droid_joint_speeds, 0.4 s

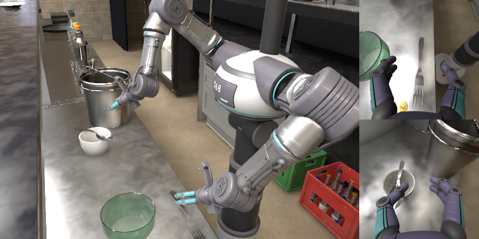R joints 135 0 16 115 -95 -62 -128, 368 -239 1019, 40 -71 -58, -80 -58 17, 32, tips 0 -22 96, 8 21 97, -8 21 97. L joints 130 48 2 118 29 -28 -66, 277 169 940, 12 -74 -66, -99 -1 -17, 69, tips 0 41 96, 8 -40 97, -8 -40 97. Torso joints 379. Camera 522 643 1421, -35 -81 -46, -92 39 1

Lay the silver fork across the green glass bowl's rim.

[0.00, 0.00, 0.00, 0.00, 0.00, 0.00, 0.00, 0.62, 0.000, 0.000, 0.000, 0.000, 0.000, 0.000, 0.000, 0.000, 0.000, -0.18, 0.02, 0.12, -0.05, 0.02, 0.06, -0.05, 0.48, 0.000, -0.016, 0.000, 0.000, 0.034, 0.000, 0.000, 0.034, 0.000, 0.000]
